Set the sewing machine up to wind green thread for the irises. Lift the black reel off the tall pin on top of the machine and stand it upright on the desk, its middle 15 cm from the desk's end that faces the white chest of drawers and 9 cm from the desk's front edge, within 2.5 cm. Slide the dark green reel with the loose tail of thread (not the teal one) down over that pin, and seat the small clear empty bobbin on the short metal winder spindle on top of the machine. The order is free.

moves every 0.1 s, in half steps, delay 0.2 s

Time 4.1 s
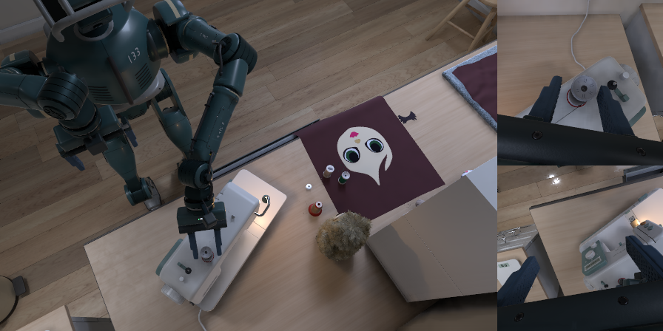C566 R428675333500600500587500549110e356635351 L483720285512571431401500484046e496664394

hold
L500498500498500501496
hold
L500500500500500500496
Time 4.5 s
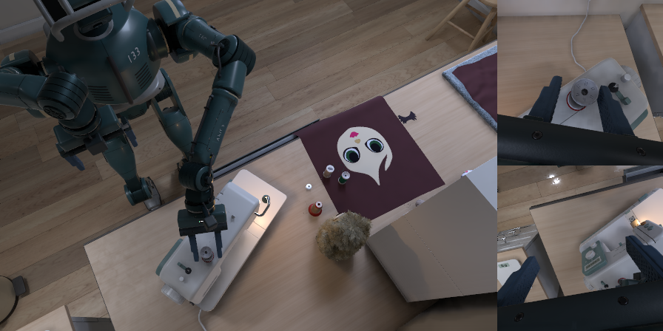C566 R428675333500600500587500549110e356635351 L483720285512571431401500484046e495665394

L500500500500500500496
hold
L500500500500500500496
hold
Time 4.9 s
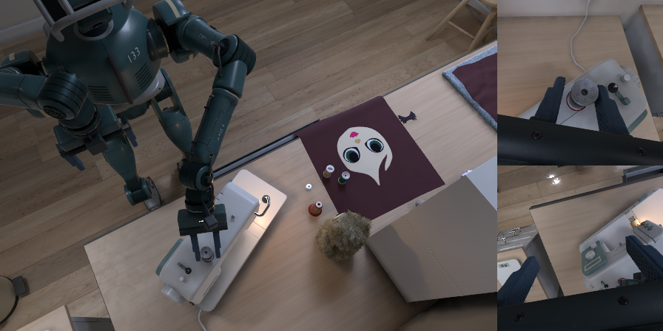C566 R428675333501600500587500549110e356635351 L483720285511571430401500484038e495665394

L500500500500500500496
hold
L501500502500500500496
hold
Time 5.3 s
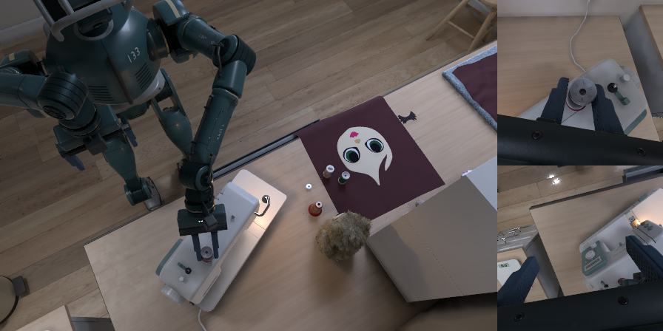C566 R428675333501600500587500549110e356635351 L483720285511571430401500484030e495665394

L503500501500500500496
hold
L504500500500500500496
L504496500500498500505
L503486501
L503470501
L503456501
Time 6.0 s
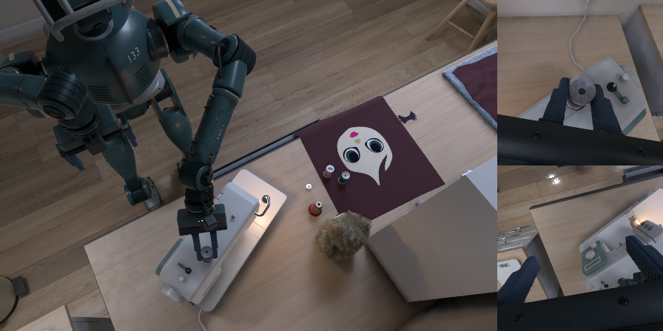C566 R427675333501600500587500549110e356635351 L482720285511571430401500484027e496665394

L503448501
L503444501
L501450511e496478515
L497466530e505468529
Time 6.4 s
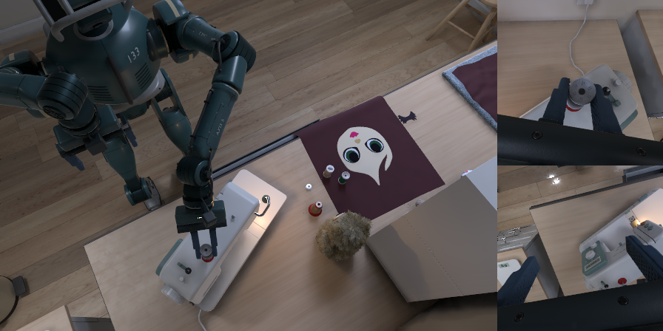C566 R428675333501600500587500549110e356635351 L482712285511571430401499483027e495663395

L489484552e515464541
L489498565e522464550
L490504562502502499500e518470547
L491504546
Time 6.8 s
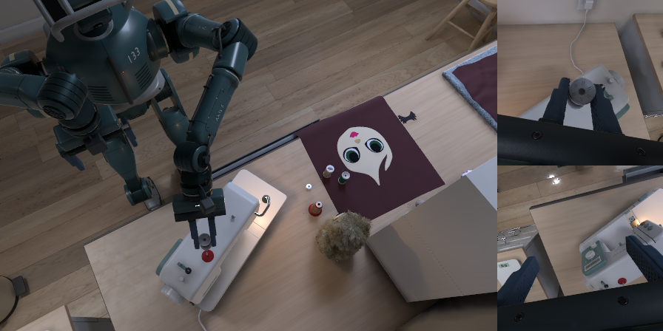C566 R428675333501600500587500549110e356635351 L482704291512570430401500483027e497657401

L495502527
L499502512
hold
L500500500
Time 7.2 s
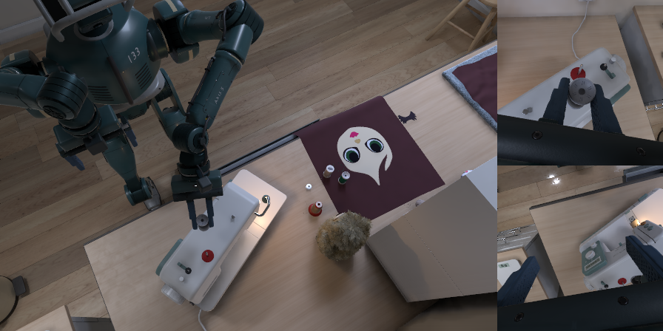C566 R428675333501600500587500549110e356635351 L480705301511571430401500484027e500652408

hold
L499500507
L497500521
L494498543
L488500568500504500500
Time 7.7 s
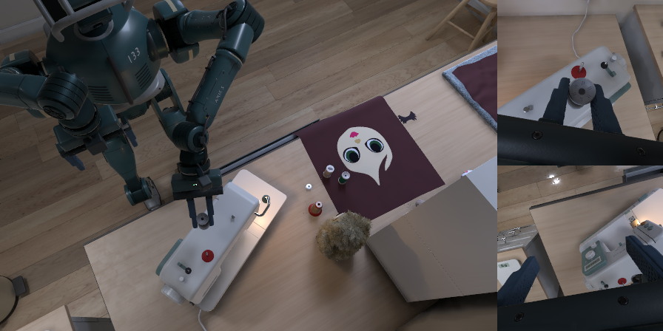C566 R428675333501600500587500549110e356635351 L480705302511571431401500484027e500652409

L482506588500508500500e521476567
L476514602500510500500e522476574
L463524604502510499500e523488567
L453540596502512499500e531510545
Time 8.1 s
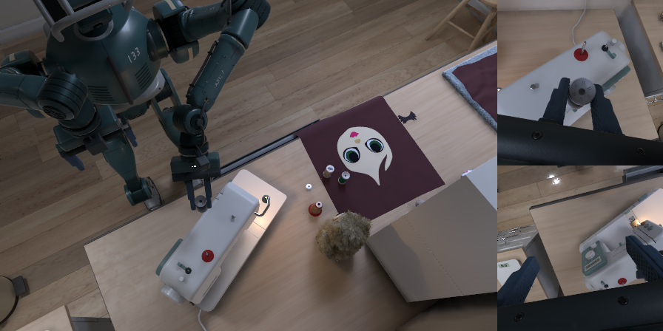C566 R428675333501600500587500549110e356635351 L478705315510570430401500487027e504648419

L441556575503512501500e524520513
L432570548501512502500
L426582522500512500500
L423586501500512500500
